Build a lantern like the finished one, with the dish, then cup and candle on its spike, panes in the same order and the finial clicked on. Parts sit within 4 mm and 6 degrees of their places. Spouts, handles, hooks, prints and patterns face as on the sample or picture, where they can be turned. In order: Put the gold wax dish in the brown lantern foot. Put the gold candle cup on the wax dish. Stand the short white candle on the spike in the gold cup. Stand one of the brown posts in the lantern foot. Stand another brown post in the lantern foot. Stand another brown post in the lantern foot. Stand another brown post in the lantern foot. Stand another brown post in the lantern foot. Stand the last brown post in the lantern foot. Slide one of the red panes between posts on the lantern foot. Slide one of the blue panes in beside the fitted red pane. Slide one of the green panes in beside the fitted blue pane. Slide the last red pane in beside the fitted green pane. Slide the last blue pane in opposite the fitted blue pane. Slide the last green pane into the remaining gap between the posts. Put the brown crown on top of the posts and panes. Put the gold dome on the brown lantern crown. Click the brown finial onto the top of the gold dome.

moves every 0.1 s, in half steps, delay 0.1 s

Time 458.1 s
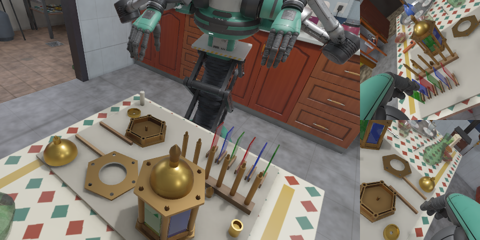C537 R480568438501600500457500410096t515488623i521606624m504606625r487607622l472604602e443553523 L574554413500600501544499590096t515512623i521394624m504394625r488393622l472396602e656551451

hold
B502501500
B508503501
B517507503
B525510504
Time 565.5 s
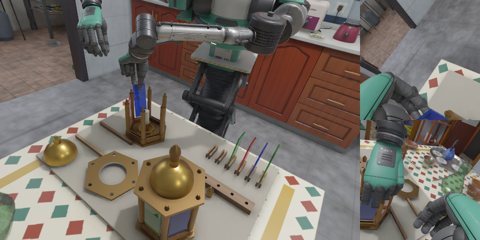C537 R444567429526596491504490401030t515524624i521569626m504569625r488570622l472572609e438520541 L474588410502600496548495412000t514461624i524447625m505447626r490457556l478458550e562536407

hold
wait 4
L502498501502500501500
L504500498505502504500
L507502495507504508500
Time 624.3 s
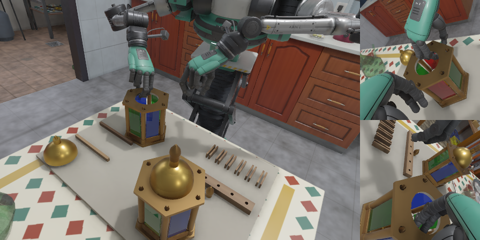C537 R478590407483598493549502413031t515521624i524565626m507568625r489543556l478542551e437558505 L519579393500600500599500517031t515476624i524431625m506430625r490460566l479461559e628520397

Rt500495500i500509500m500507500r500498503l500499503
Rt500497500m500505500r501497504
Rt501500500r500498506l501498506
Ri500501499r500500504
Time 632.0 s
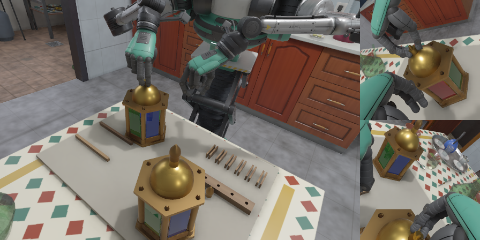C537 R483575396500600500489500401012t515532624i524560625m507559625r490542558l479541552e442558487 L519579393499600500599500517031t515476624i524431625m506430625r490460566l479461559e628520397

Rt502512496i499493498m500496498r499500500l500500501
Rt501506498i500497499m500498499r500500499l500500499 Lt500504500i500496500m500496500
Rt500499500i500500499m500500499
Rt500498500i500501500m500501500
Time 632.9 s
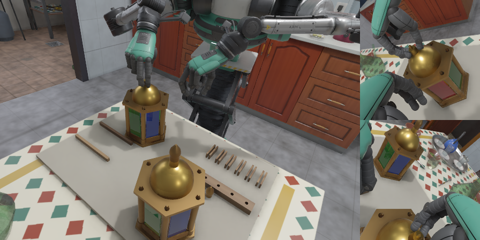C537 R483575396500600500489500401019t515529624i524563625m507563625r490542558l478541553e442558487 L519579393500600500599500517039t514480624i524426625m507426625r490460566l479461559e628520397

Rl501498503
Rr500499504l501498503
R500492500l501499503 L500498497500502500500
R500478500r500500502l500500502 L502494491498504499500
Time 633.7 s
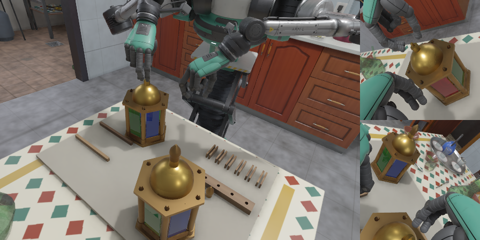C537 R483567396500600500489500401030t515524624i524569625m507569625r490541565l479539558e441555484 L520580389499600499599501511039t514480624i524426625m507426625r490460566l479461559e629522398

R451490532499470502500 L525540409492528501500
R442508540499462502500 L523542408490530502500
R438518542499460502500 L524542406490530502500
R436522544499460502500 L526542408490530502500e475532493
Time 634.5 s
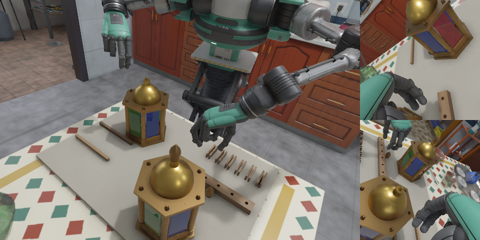C537 R462568411498600497537498407030t515524624i524569625m507569625r490541565l479539559e434549510 L530597351495599488596501471039t514480624i524426625m507426625r490460566l479461559e622536395

R447520537500466503500 L517532434492520501500
R465520524499476502500 L510526459494512501500
R483516512500486500500 L505516481496506499500
R493508505
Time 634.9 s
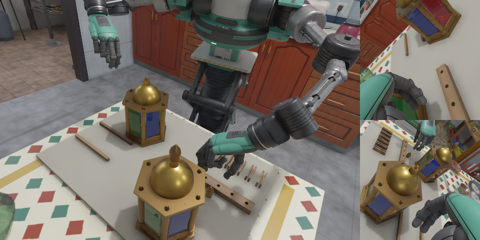C537 R451572418497600496558498418030t514524624i524569625m507569625r490541565l479539559e434546518 L534604338492599485590501457039t514480624i524426625m507426625r490460566l479461559e611542394

hold
L500500500500500500500
hold
hold
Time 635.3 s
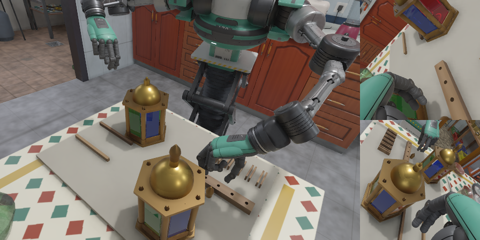C537 R450573418497600496560498420030t515524624i524569625m507569625r490541565l479539559e434547519 L534605337492598484590500456039t514480624i524426625m507426625r490460566l479461559e609542394

hold
L499514502t501495500i500506500m500505500
L496530502t501489500i500512500m500511500
L494552501t500489500i500513500m500512500
L495564496t500491500i500506500m500507500
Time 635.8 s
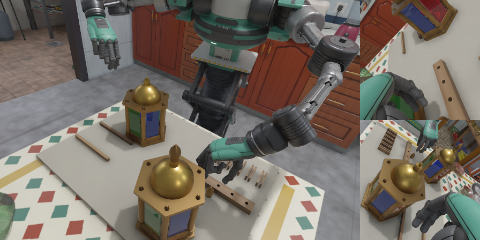C537 R450573418497600496560498420030t515524624i524569625m507569625r490541565l479539559e434547519 L533608337492598485590500456029t515475624i524432626m507431625r490460566l479461559e609544395

L497560495t500497500i500504500m500505500e468522505
L498542496t500498500
L500520497t500497499i499504499m500502499
Lt501494498i499505498m500503498r500500498l500500499
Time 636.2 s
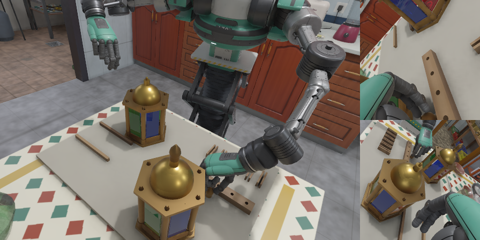C537 R450574418497600496560498420030t515524624i524569625m507569625r490541565l479539559e434547518 L533620337492599485590500456014t515468624i524439626m507440625r490460566l479461559e602549396

Lt501491498i499506499m500503499r500500497l500500497
Lt502490497i499506498m500504499
Lt502489497r500500497l500500498
Lt502488497i499507498l500499498
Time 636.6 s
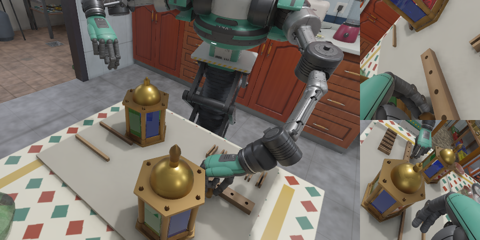C537 R450573418497600496560498420030t515524624i524569625m507569625r490541565l479539559e434547519 L533620337492598484590500456012t515467624i524440626m507441625r490460563l479461557e602549396

L500502500t502487496m499505498r500500497
L502490501t502486496i498508498l500499498
L503474503t502485495i498509497m499506497r500499498l500499498
L502450504m500506497r500499498l500499498
L502434507t502487496m500506498r500499498l500499498
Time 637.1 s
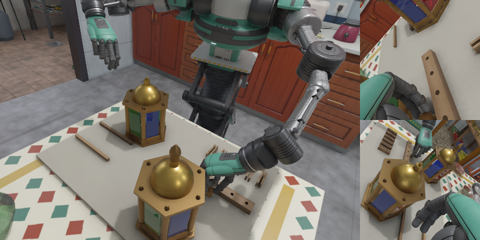C537 R450574418497600496560498420030t515524624i524569625m507569625r490541565l479539559e434547518 L533617337492598484590500456011t515466624i524440626m506441625r490459559l478459554e606547395

L504426508t502488497m500505499r499499498l500499498
L502426510t502489497i498509497r499499498
L489426520t502490497i498508497m500504498e524460496
L474428535t502492498i499507498m500502499r500499499
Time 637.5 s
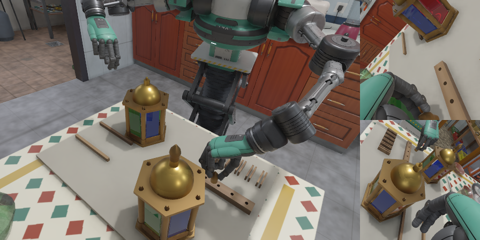C537 R450573418497600496560498420030t515524624i524569625m507569625r490541565l479539559e434547519 L533604338492598484590500456011t515466624i524440626m506442625r490458557l478458552e611542394

L455434556t501494498i499505498m500501499
L442446571t501495499r500500501l501501501
L431450578t501496499i499505499m501500500r500501502l501501502
L429452579t501494499i499506499m500501500r500501502l501501502e487470497
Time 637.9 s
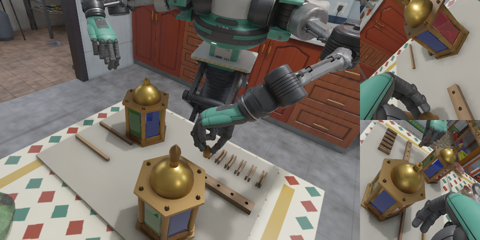C537 R450574418497600496560498420030t515524624i524569625m507569625r490541565l479539559e434547519 L523589350492598484590500456012t515467624i524440626m506442625r490458557l478458552e614534394

L430452580t501492498r500500501e480466496
L430450580t501493498e474468497
L433452580t501495499i498505498e468470498
L431450578t501497499m501500500r500500501e460468498
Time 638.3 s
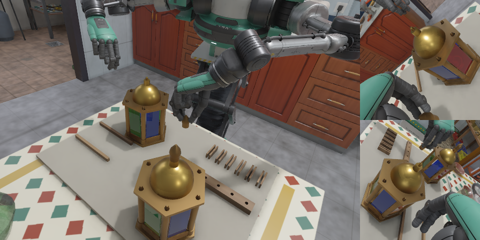C537 R450574418497600496560498420030t515524624i524569625m507569625r490541565l479539559e434547519 L509580366492598484590500457012t515467624i525440626m506441625r490458559l479459553e609527393

L431450578i499504498l500501501e456468500
L430452580t501497499m500499500r500501502l500501502e449470502
L431452578i500503499r500501503l500501502e447468506
L434452575502500501500t501493498i499504499m500501499r500500502e444466509
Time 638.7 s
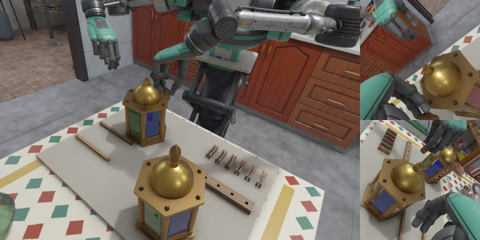C537 R450574418497600496560498420030t515524624i524569625m507569625r490541565l479539559e434547518 L496571380492598484590500457013t515468624i524440626m507441625r490459560l478460554e602522394

L444460566t501492498i499505499m500503499r500499499l501500499
L457470550
L475492528t501492498i499506498r500500497l500499498
L490508512r500499497l500499498
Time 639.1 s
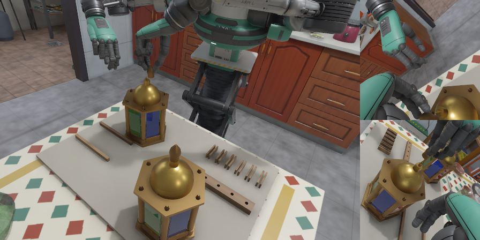C537 R450573418497600496560498420030t515524624i524569625m507569625r490541565l479539559e434547518 L484563394492598484590500457012t515467624i524440626m506441625r490458561l479460555e593516396

L499512502t501493498
Lt501494498i499505498
hold
hold
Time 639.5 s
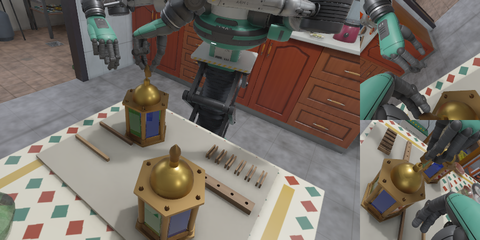C537 R450573418497600496560498420030t515524624i524569625m507569625r490541565l479539559e434547518 L483564395492598485590501457012t515467624i524441626m506441625r490458558l479459553e591517396

Lt502491498
L502500501499500504500t502489497i498506498m500503498r499500499l500499499
L500500503498500509500t502488497i498507498m500504498
L500502503498500512500r500499498
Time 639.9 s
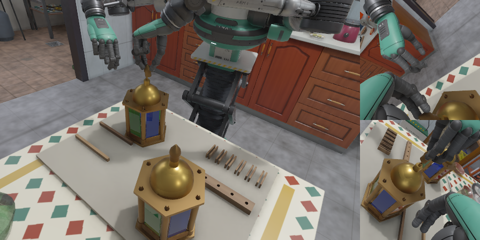C537 R450574418497600496560498420030t515524624i524569625m507569625r490541565l479539559e434547519 L483564395491598484590502457011t515467624i524441625m506441625r490458558l478459552e592517396

L500502503498500512500l500500499
L500504503498500509500
Lt501491498i499507498m499504499
L500502503t501492498m499503499
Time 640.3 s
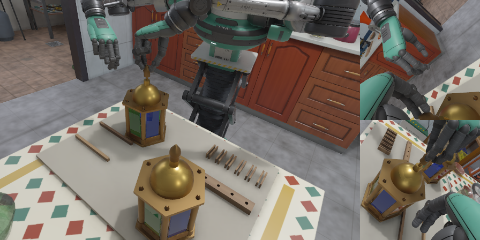C537 R450573418497600496560498420030t515524624i524569625m507569625r490541565l479539559e434547519 L482565396483597483590508457011t515467624i524440626m507441625r490457556l478458551e595519395

Li499506498
Lt501494498i499505498m500501499r500500501l501500501
Lt501496499i499504499m501500500r500501502l501501502
L500504500t501497499r500502503l501501503
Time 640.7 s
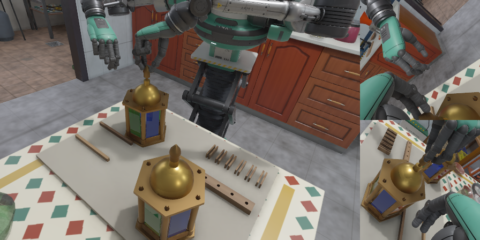C537 R450574418497600496560498420030t515524624i524569625m507569625r490541565l479539559e434547519 L482565396483597483590508457011t515467624i524441626m506442625r490457556l478458551e595519395

L498508499t501495499r500501503
L498514499
L500514500t501496499
L500518500i499504499r500501501l500501501
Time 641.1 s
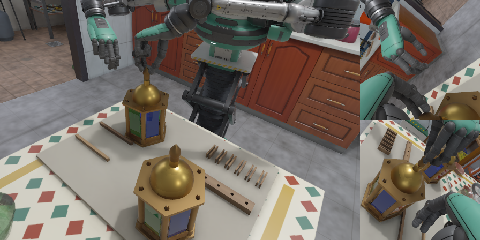C537 R450573418497600496560498420030t515524624i524569625m507569625r490541565l479539559e434547519 L482567396483597483590508457012t515467624i524440626m507441625r490458560l479459554e595520395

L500518500t501497499i499503499r500501502
L500522500m500499500l500501502
L501526498t501495499i499504499m499500500
Lt502490497i499505498m499503499r500500499l500499499
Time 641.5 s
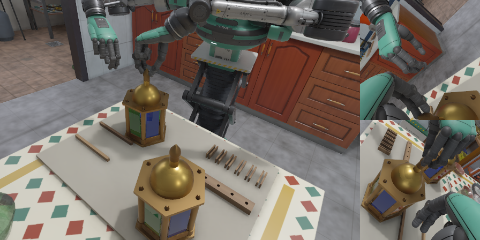C537 R450573419497600496560498420030t515524624i524569625m507569625r490541565l479539559e434547519 L482568396482597483590509456013t515469624i524441626m507441625r490459561l478460555e595521394

Lt503485496i499508498m500506498r500499497l501499498
L501510498501500498500t504482495i498509497m500508497l501499498e500498500
L500504497t504480494i498511497m500509497r499499497l500499498e502494501
L498500499t504481494i498511496l500499498
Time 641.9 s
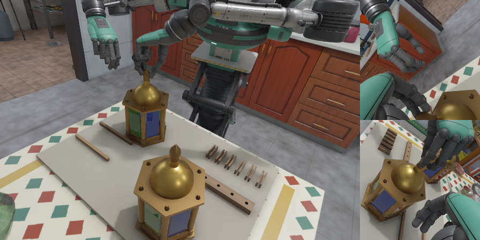C537 R450573419497600496560498420030t515524624i524569625m507569625r490541565l479539559e434547518 L482569396482597483590509457014t514468624i524440626m506440625r490458559l479460554e595521394

L498494499t504483494r500499498l500499498
L500490500t503485496i498509497m500507497r500499498
L500486500t502487496i498508497m500506497
L502488501t502488497i498507498m500505498l500500499
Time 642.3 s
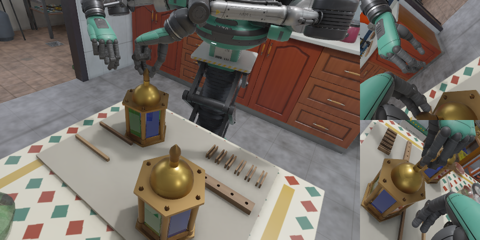C537 R450574418497600496560498420030t515524624i524569625m507569625r490541565l479539559e434547519 L482568396483597483590508457013t516468624i525440626m506440626r490457557l478458552e595520395

Lt502489497m500504498
Lt502490497i498506498
L500500500t501491498m500503499
Li499506498r500500501l501500501
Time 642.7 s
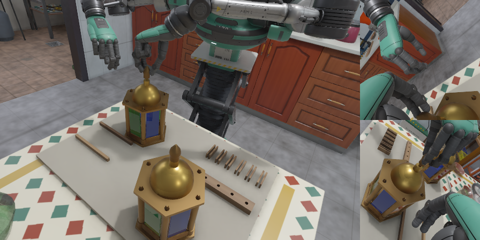C537 R450573418497600496560498420030t515524624i524569625m507569625r490541565l479539559e434547519 L482567396483597483590508457014t516469625i524440626m507440625r490457556l478458551e595519395

hold
L500498500t501490497
L503494497
L504490495t500491498
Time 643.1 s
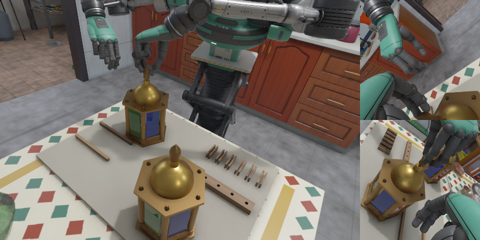C537 R450573418497600496560498420030t514524624i524569625m507569625r490541565l479539559e434547519 L482567396483597483590508457014t516469625i524440626m507440626r490457557l479458552e595520395

L504488495
L503490497t501490497
hold
Lt501491498
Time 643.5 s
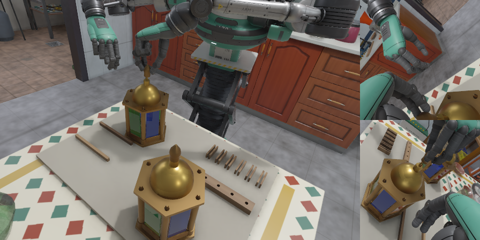C537 R450573418497600496560498420030t515524624i524569625m507569625r490541565l479539559e434547519 L483565395483597483590508457014t516469625i524440626m507440626r490457557l479458552e596519395

Ll500501501
Lt501490497
L500500503t501490497
L499502507498500499500t501491498
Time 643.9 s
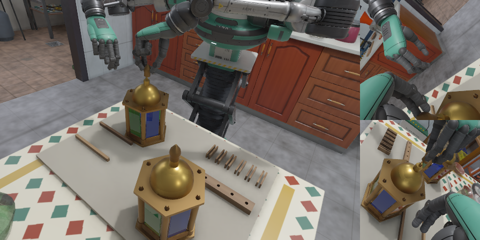C537 R450573418497600496560498420030t515524624i524569625m507569625r490541565l479539559e434547519 L483565395483597483590508457014t516469625i524440626m507440626r490457557l478459552e596519395

L498504509496500499500
L497504507
L497504503498500499500
Lt501492498i499505499
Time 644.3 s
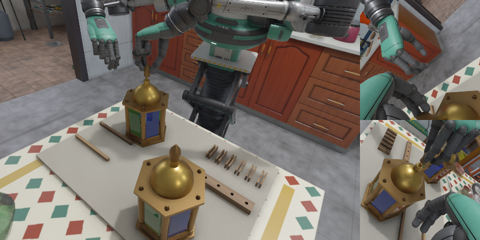C537 R450573418497600496560498420030t515524624i524569625m507569625r490541565l479539559e434547519 L482566396483597481590507456014t516469625i524440626m507440626r490457557l478459553e595518395

Lt501493498m499502499r500501501
Lt501494498i499504499r500501502l501500501
Lr500501503l501500502
Lt500495499l500501502
